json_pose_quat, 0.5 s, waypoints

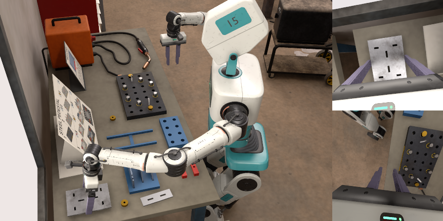R 339 -344 178, -1 0 -100, 95 33 0, 40. L 631 457 27, 19 7 -98, 33 -94 0, 124. Base. Camera 258 1327 1308, 5 -75 -66, -100 -8 2
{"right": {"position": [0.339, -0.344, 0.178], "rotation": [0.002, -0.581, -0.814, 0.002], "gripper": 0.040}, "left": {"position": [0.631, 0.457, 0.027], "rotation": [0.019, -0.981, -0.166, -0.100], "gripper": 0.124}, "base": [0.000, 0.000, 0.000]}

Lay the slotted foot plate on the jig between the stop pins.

{"right": {"position": [0.338, -0.345, 0.178], "rotation": [-0.001, -0.579, -0.815, -0.001]}, "left": {"position": [0.563, 0.431, 0.107], "rotation": [0.018, -0.981, -0.166, -0.104], "gripper": 0.111}}
